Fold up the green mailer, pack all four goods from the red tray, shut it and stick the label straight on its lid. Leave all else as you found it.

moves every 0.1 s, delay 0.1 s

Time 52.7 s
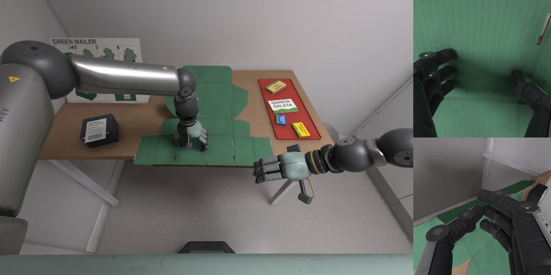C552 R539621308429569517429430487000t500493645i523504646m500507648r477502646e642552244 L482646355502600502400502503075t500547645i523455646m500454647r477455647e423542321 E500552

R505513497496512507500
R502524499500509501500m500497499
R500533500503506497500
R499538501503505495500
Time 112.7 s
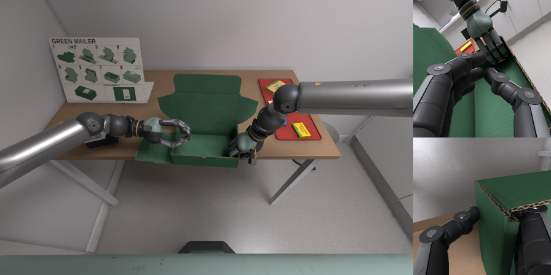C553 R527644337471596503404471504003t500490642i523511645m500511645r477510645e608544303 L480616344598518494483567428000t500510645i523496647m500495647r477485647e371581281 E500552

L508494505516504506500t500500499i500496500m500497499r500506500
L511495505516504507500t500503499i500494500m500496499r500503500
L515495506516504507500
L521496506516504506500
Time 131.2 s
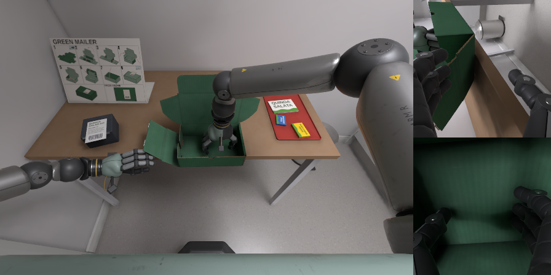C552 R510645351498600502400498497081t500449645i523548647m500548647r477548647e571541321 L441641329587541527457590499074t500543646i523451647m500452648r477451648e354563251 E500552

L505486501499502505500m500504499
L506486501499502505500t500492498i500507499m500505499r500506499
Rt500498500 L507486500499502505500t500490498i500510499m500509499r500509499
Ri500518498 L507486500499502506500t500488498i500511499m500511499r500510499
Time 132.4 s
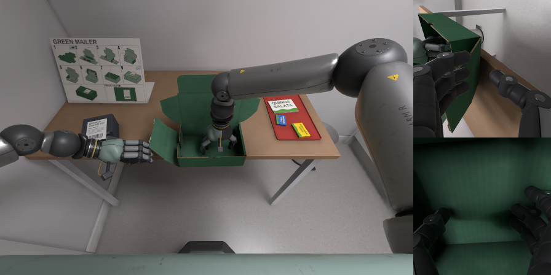C552 R509646351499600504400499497077t500450644i523560646m500546646r477543646e570541321 L441632329575564516436577499020t500516641i523479645m500478645r477478645e354559255 E500552

Rt500513500i500486501m500495501r500499500 L483518515497502506500t500509504i500497502m500498502r500497502e505504518
Rt500508500i500488501m500497501r500502500 L492510520498502503500m500496502r500495503
Rt500504500m500499501r500504500 L501500524499502500500
Rt500502500m500500501 L511490519499501496500t500507502i500496501m500496501r500496501
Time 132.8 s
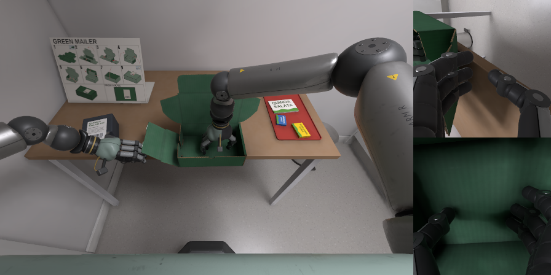C552 R509645351499600503400499497073t500455645i523557646m500545646r477541646e570541321 L435638336572568511431573499025t500521644i523478646m500479646r477478647e357561263 E500552

Rt500500501i500491501r500504500 L519481510500500494500i500497500
Rt500500501m500501501 L523477504500500494500t500503500i500497500
Rt500499501i500492501r500503500 L523478501500500496500m500499500
Ri500493501 L516486501i500498500r500500499
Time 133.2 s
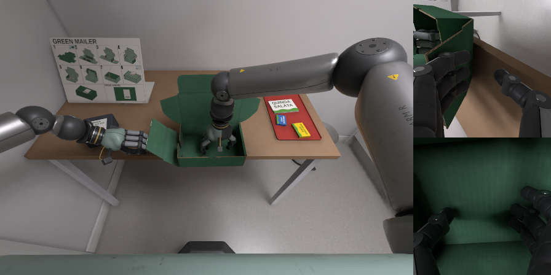C552 R509645351499600503400499497073t500454645i523556646m500544646r477545646e570541321 L442630340577562511437578498032t500526645i523476646m500476647r477475647e358562266 E500552

Rt500499500m500503500r500502500
Rt500498500 Li500498500
Rm500503501
Ri500494501 L503498500
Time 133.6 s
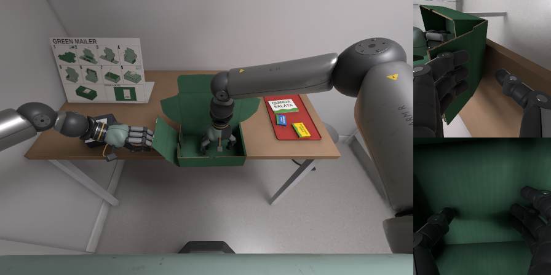C552 R509645351499600503400499497073t500453644i523556645m500544646r477546646e570541321 L445628340578562511438579499033t500526645i523475646m500475647r477475646e358562266 E500552

L512490500
L522482501500500502500
Rt500498501 L527480501i500498501
L528484500500500502500
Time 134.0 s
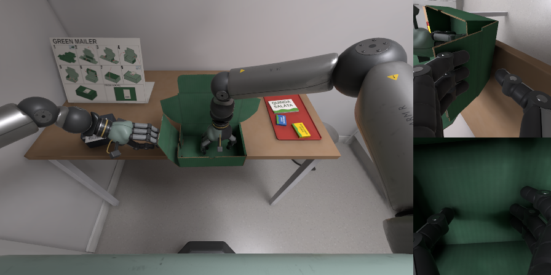C552 R509645351499600503400499497073t500453644i523556645m500544646r477547646e570541321 L452622341577563511437577498033t500526645i523475646m500475647r477475646e359561269 E500552

L527489501499501502500
L524495501
L523500501e507502514
Rr500501500 L522505501e507503513
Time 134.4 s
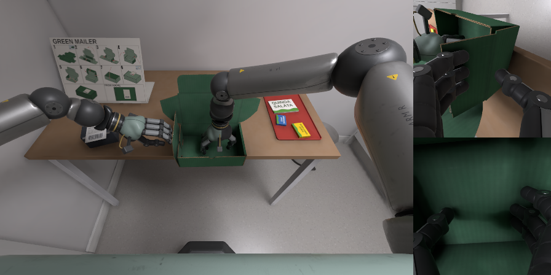C552 R509645351499600503400499497073t500453644i523556645m500544646r477547646e570541321 L463619341576564509435576498033t500526645i523474647m500475647r477475646e362562275 E500552

L520510501
L517514500i500499500
L511511500
L504505500500500500500
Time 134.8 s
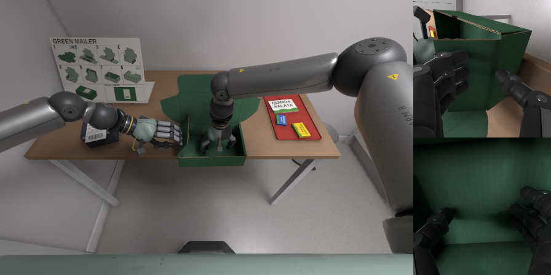C552 R509645351499600503400499497073t500453644i523555645m500544646r477547646e570541321 L469624341576564509436577498033t500526645i523473647m500475647r477475646e365565279 E500552

Li500502500
hold
L502502500i500503500
L503510500500500503500
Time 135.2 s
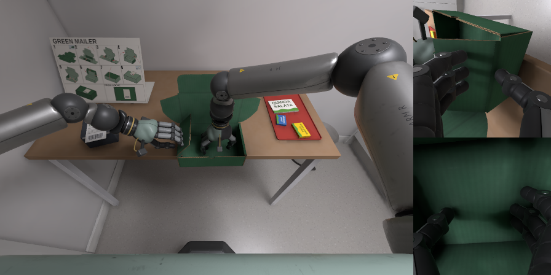C552 R509645351499600503400499497073t500453644i523556645m500544646r477547646e570541321 L469624341576564509436577498033t500526645i523472647m500475647r477475646e365565279 E500552

L505519499500500507500t500501500m500499499r500499500
L506519498500500512500
L506516498500500517500i500504499m500499500
L506513498499500520500t500501500
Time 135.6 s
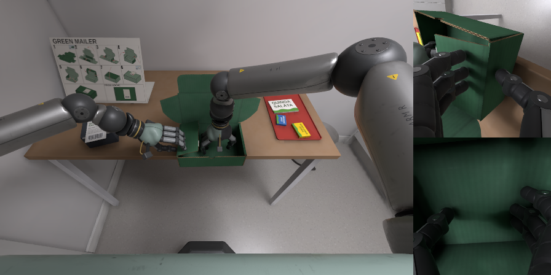C552 R509645351499600503400499497073t500453644i523556645m500544646r477547646e570541321 L471631341566575509425566498035t500527645i523471647m500474646r477474646e369566285 E500552

L506511498499500519500i500506498
L504506499500500512500i500505499
hold
hold
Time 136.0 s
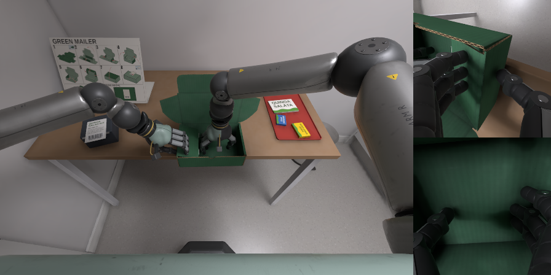C552 R508645351499600503400499497073t500453644i523556645m500544646r477547646e569541321 L472633340552585508415552498036t500528645i523474646m500474647r477474646e374564293 E500552

L503506500500500507500t500502500i500501500m500498500r500498500
L505511500500500513500
L507514500499500515500t500504500i500498500m500496500r500496500
L506515500499500516500e528495526
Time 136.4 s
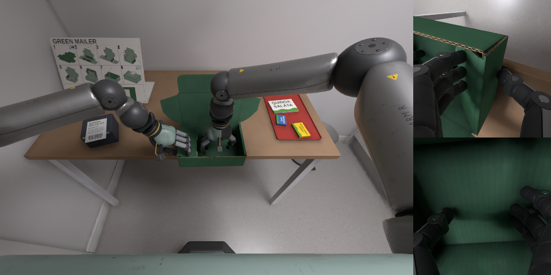C552 R508645351499600504400499497073t500453645i523555645m500544646r477547646e570541321 L473637340539592508408539498041t500529645i523472646m500471647r477472646e381563300 E500552

L505516500500500516500i500499501m500497500e531493526
L504517500500500515500e531491524
L503511500500500509500e519494514
Li500502500m500501500
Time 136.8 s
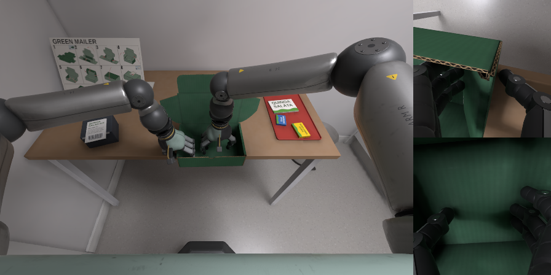C552 R508645351499600503400499497073t500454644i523556645m500545646r477547646e569541320 L474643340521597508402521498046t500532645i523469647m500468647r477469646e392560309 E500552

hold
Lm500502500
Li500503499
L499501500t500498500i500502499m500502500r500502500
L495502499497501499500t500495500i500501500m500501500r500505500
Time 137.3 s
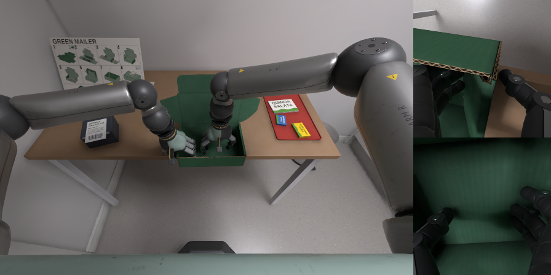C552 R508645351499600503400499497073t500454644i523556645m500545646r477547646e569541320 L474643340521597508402521498045t500532645i523469647m500469647r477469646e393560309 E500552

L490502499494501496500t500493500r500508500
L489502500496501493500t500491500r500499500
L490502500499501492500t500495500
L493501499500500495500t500495500
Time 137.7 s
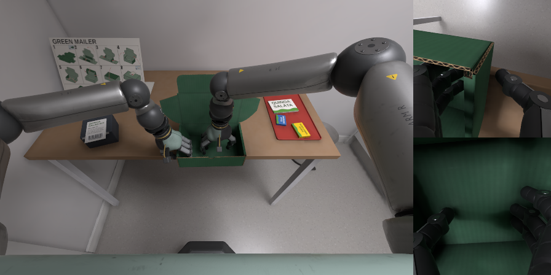C552 R508645351499600503400499497073t500454644i523556645m500545646r477547646e569541320 L470644339528596502404528498038t500524645i523469647m500469647r477469647e386562304 E500552

L496501499500500497500t500495500i500501499
L498501500t500495500i500502499m500502499r500501499
L498501500500500499500t500495500i500502499
L497500500500500499500t500495500i500501500m500502500r500501500
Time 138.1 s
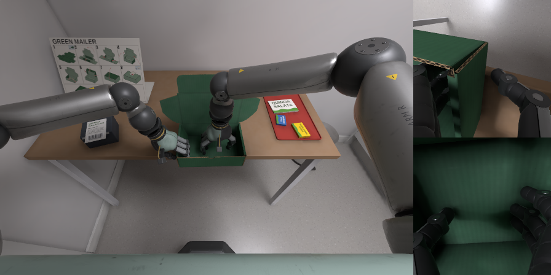C552 R508645351499600503400499497073t500454644i523556645m500545646r477547646e569541320 L469645339532595503405532498035t500519645i523466647m500467647r477467647e384563302 E500552

L497500500500500499500t500495500m500501500r500501500
L497501500500500499500t500495500i500501500r500501500
L497501500t500495500i500501499m500502499r500501499
Lt500495500m500501499r500501499
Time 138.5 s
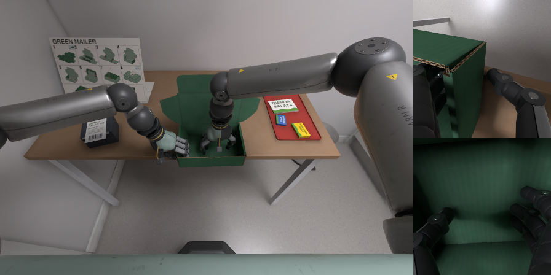C552 R508645351499600503400499497073t500454644i523556645m500545646r477547646e569541320 L468645339533594503406533498032t500514645i523464647m500464647r477464647e383563301 E500552

Lt500495500i500501499m500501499r500501500
Lt500495500i500501500m500501500r500501500
Lt500497500i500501500m500501500r500501500
Lt500493496i500506499m500506499r500505499
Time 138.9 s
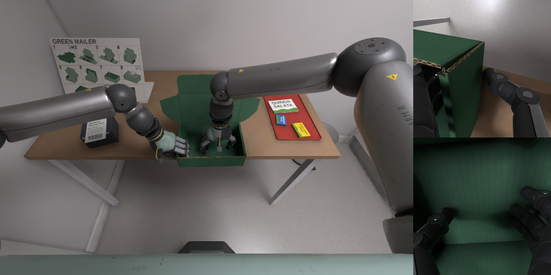C552 R508645351499600503400499497073t500454644i523556645m500545646r477547646e569541320 L468645339533594503406533498029t500508645i523462647m500462647r477462647e383563301 E500552

Lt500483490i500513498m500513498r500512498
R505511498 Lt500474482i500519496m500519496r500519496
R505501498 L499499500t500477483i500520496m500520496r500520496
R505489498t500502500i500493501m500497500r500496500e505489498 L500499500500500501500t500477485i500520496m500520496r500520496
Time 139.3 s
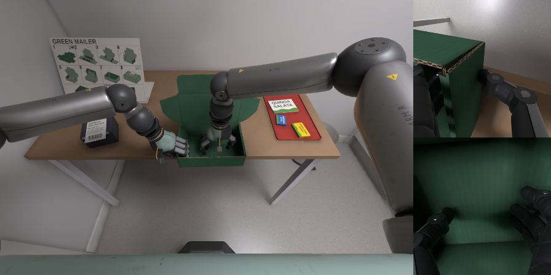C553 R509645350499600503400499497076t500453645i523554646m500547646r477547646e570541320 L468645339533594502406533498019t500502641i523465646m500465646r477465646e382563301 E500552

R504471497501500503500t500508500i500492501m500493500r500493500e515481495 L501498500500500502500t500478485
R504456496501501508500t500515499i500492501m500490500r500491500e528478491 L502498498500500503500
R506451495501501511500t500516499i500492501m500491500r500491500e538479487 L502498498500500503500i500518496r500518496
R507455495501500513500t500495500i500498500m500499500r500499500e542485484 L503499498500500503500t500477484i500516496m500516496
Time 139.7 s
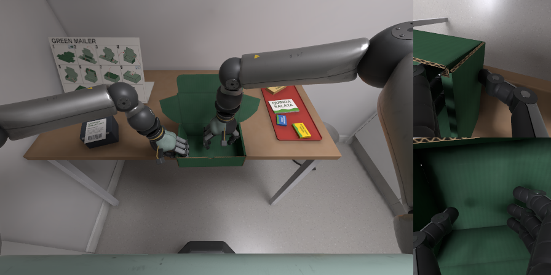C553 R511629349490599505401490498056t500464644i523544647m500538646r477539646e581532315 L468644338530595502405530498017t500502642i523468646m500468646r477468646e384562301 E500552

R503469498500500515500t500494500i500497499m500498500r500498500 L502499499
R499483500499500517500t500497500i500495499m500496500r500496500 Li500514497m500514497r500514497
R496491502499500518500t500505500i500495500r500495500
R496493502500500519500t500505500i500495500m500495500r500495500 Lt500475483i500515497m500515497r500515497
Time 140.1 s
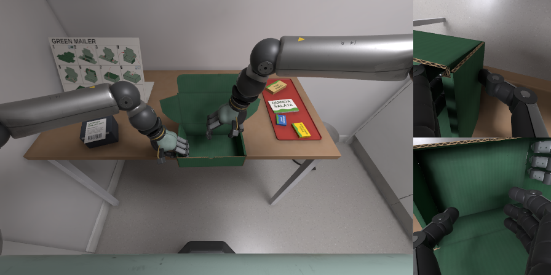C553 R510620349466594505406466498055t500461645i523540646m500534646r477535647e597534309 L468644338529596502404529498016t500502641i523469646m500469646r477469645e384562302 E500552

R497494501500500519500t500505500i500495500m500495500r500495500
R496494501499500519500t500506500i500494500m500494500r500494500
R494495502499500519500t500508500i500492500m500492500r500492500
R489495503500500519500t500510500i500490500m500490500r500490500
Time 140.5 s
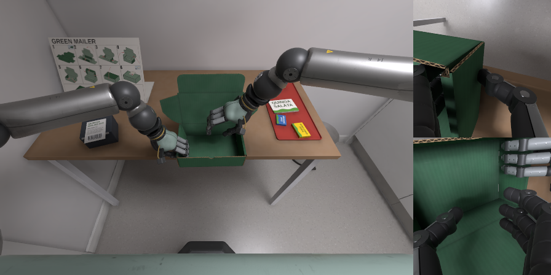C553 R507617350441580504419441498043t500467645i523533647m500528646r477529647e609543302 L468644338529596502404529498015t500501642i523469646m500469646r477469645e384562302 E500552

R475497505500500518500t500512500i500489500m500489500r500489500e505521500
R460499507500501518500t500512500i500488500m500488500r500488500e491524507
R451501509500501518500t500512500i500488500m500489500r500488500e483528512
R448502509500501518500t500511500i500488500m500495500r500495500e478530514
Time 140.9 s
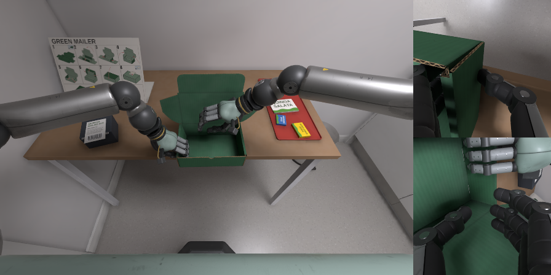C553 R492616353422562504438422499017t500480645i523520647m500515647r477515647e607553304 L468644338529596502404529498014t500501642i523469646m500469646r477469645e384562302 E500552

R447503507501501514500t500505500i500493500m500495500r500495500
R450506504501501508500t500505500i500495500r500497500
R461510502t500502499i500499499m500498499r500498499
R474513500500500501500t500507498i500497499m500496499r500496499
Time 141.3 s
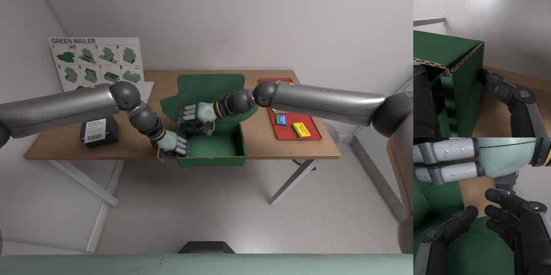C553 R471618356414551505449414499006t500487645i523512647m500510647r477511647e596562310 L468644338529596502404529498014t500501642i523469646m500470646r477470645e385562302 E500552

R488509500t500501500i500499500m500499500r500499500
Rt500504498i500498499m500498499r500498499
Rt500499501i500500501m500501500r500501500
Ri500499500 Li500515497m500515497r500515497
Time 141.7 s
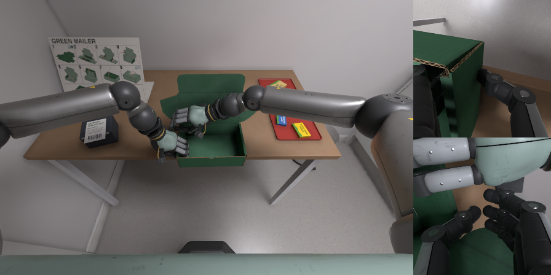C553 R468620357414550505449414499001t500490644i523511646m500508646r477509646e593564311 L468644338529596502404529498014t500501641i523470646m500470646r477470645e384562302 E500552

Ri500499501m500502501r500501501
hold
L500500499
L500500498
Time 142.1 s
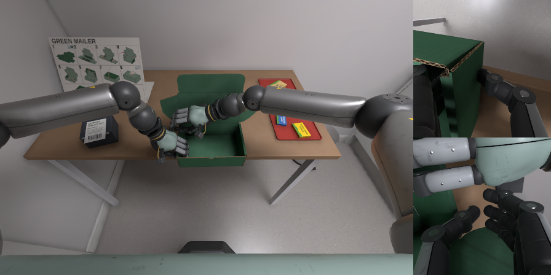C553 R468620357414551505449414499004t500488645i523510647m500510646r477510647e593564311 L468644338529596502404529498012t500501641i523471646m500471646r477471645e385562302 E500552

hold
hold
hold
hold
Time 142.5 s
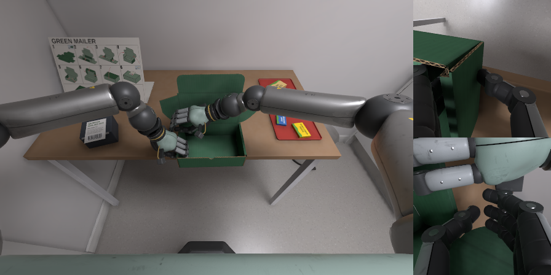C553 R468620357414551505449414499004t500488645i523510647m500510646r477510647e593564311 L468644338529596502404529498012t500501641i523471646m500471646r477471645e384562302 E500552

R501504499 Lt500480488i500512498m500512498r500511498
R501509499 L500500499t500483491i500509499m500509499r500509499
R501511499 Lt500486492i500508499m500508499r500508499
R502511499 L500501499t500487493i500507499m500507499r500507499
R502511499500500501500 Lt500489494i500507499r500507499
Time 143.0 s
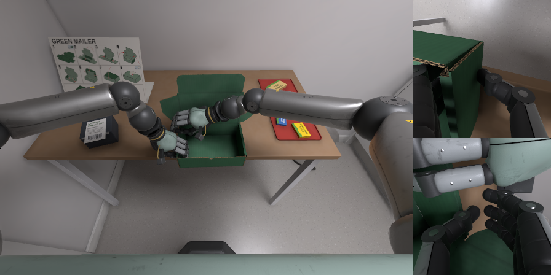C553 R468624357414550505450414499002t500490644i523510647m500510646r477510647e592566311 L468644338529596502404529498013t500501642i523470646m500470646r477470646e384562302 E500552

R502513500t500497501 L501502499i500506499m500506499r500506499
R502515500t500493503 Lt500489494
R501517500t500489505 L500503499t500490494r500505499
R501516499t500485507 Lt500490495i500505499m500505499
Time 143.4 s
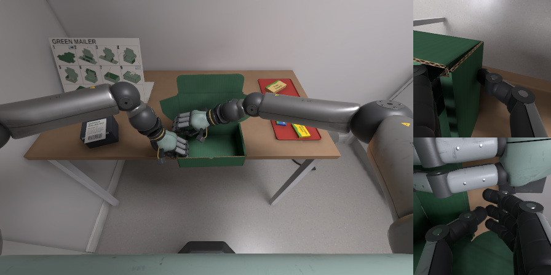C552 R469626358413549505451413498000t500500640i523510647m500512647r477510647e592569312 L468644339529596503404529498013t500501642i523470646m500470646r477470646e384562303 E500552

Rt500480508
Rt500476509
Rt500473510 Lt500491495
Rt500470510
R501515499t500467510
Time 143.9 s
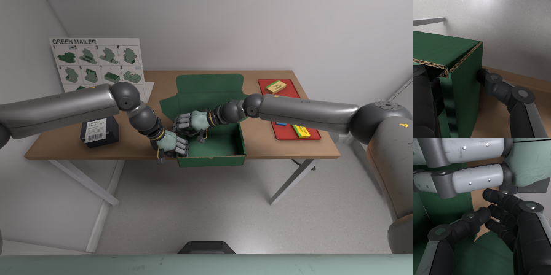C552 R469627358413549506451413498000t500501639i523510647m500514648r477510647e592569312 L468645339529596503404529498013t500501642i523469646m500470646r477470646e384562303 E500552

R502518499t500465510e497504500
R503521499t500463511
R503523499t500460511
Rt500457511
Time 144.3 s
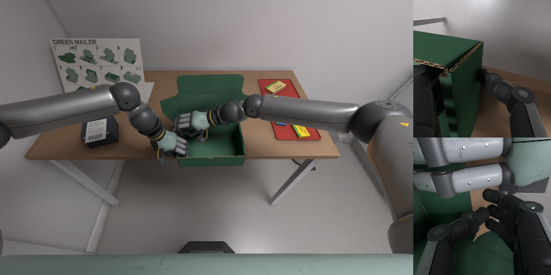C552 R469627358413548506452413497000t500501639i523510647m500513648r477510647e592568312 L468645340529596503404529498013t500501642i523469646m500470646r477470646e384562304 E500552

R503523500t500454511
Rt500453511
Rt500452511
hold
R504524499
R504525499t500452510
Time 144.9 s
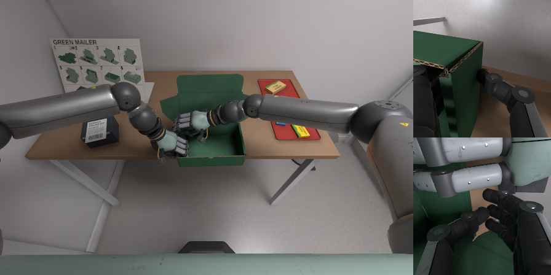C552 R469627359413548506452412497000t500500640i523510647m500513648r477510647e592568313 L468645340529596503404529498013t500501642i523469646m500470646r477470646e384562304 E500552

R505526499
R506527499
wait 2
R506528499t500451510
R507529499
R508530499
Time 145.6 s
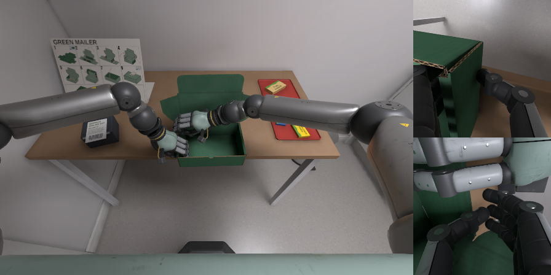C552 R469627359412548506452412497000t500501639i523510647m500513648r477510647e592569313 L468645340529596503404529498013t500501642i523469646m500469646r477470646e385562304 E500552

hold
R508530499
hold
R508530499
hold
R508529499 Lt500488494i500508499m500508499r500507500
R506522499497501497500 Lt500479486i500514497m500514497r500513497
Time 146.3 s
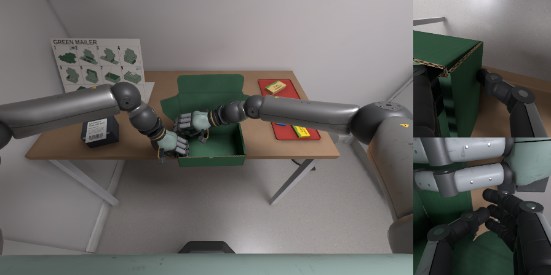C552 R470627359412547506452412496000t500501639i523510647m500513648r477510647e593569312 L468645340529596503404529498013t500500642i523469646m500469646r477470646e385562304 E500552

R504514499 Lt500476482i500516496m500516496r500516496
R500506498497501497500 L501502499t500475482i500517496m500517496r500517496
R498500498 L501501499t500476483
R498497498498501498500 L502500499i500517496
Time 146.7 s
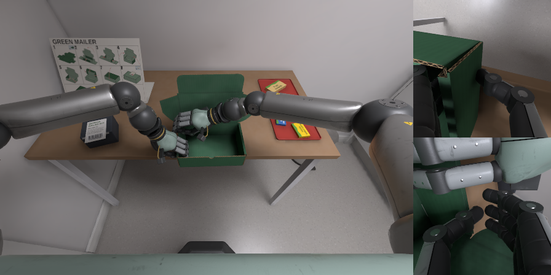C552 R469623358413550505450413499006t500487645i523510647m500511647r477510647e593566312 L468645339529596502404529498012t500499642i523470646m500470646r477470646e385562303 E500552

R498495498
R500499498t500472503 L502499499
R502504498499500499500t500480502
R504506498t500487502 L502498499
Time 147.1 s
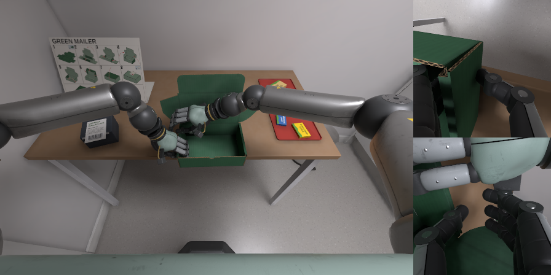C553 R468620357414550505449414500021t500472649i523510647m500511647r477510647e593565312 L468645339529596502404529498012t500500642i523470646m500470646r477471646e385562303 E500552

Rt500491501
Rt500494501
Rt500497500 L501498499
Rt500500499
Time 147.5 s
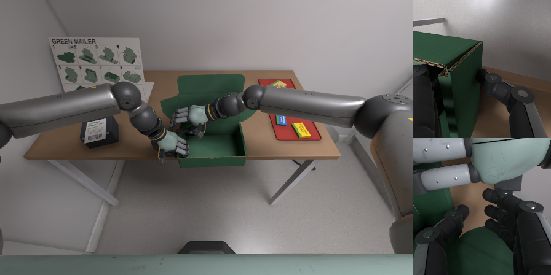C553 R468621357414551505449414500018t500474649i523510647m500511647r477510647e593564312 L469644338529596502404529498010t500500642i523472646m500472646r477472646e385562302 E500552

Rt500502500 Lt500475482m500515496
Rt500503500
Rt500504499
Rt500505499
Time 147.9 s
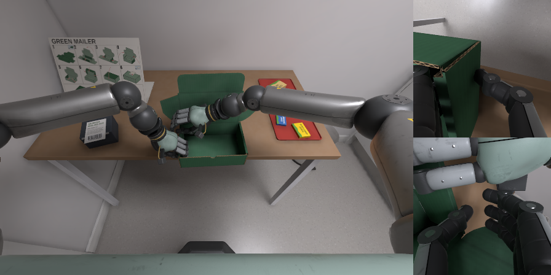C553 R469622357414551505449414500013t500480648i523510647m500511647r477510647e593565311 L469644338529596502404529498003t500496640i523474645m500475645r477476645e385562302 E500552

Rt500505498 Lt500479485i500514497m500513497r500512497
R500499499t500506498
R500494499t500505498 Li500515496m500514496
R500488499t500504499 Lr500513496
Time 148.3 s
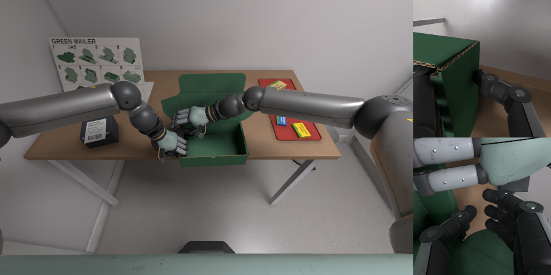C553 R468621357414551505449414501007t500485646i523510647m500511647r477510647e593565311 L469644338529596502404529498003t500495640i523474646m500475646r477475645e385562302 E500552

R501485499501500501500e502490501
R501486499e501493501
R500492499e499498501
hold
